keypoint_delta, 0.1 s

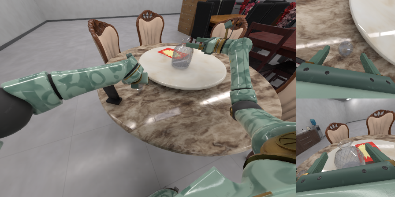R 260 190 619, -70 9 71, 71 0 71, 110. L -55 334 432, 3 76 65, 100 -1 -3, 90. Camera 419, 0 73 68, 100 0 0

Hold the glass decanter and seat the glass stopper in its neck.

R477506521500500500500500499 L502525518500500501500500501
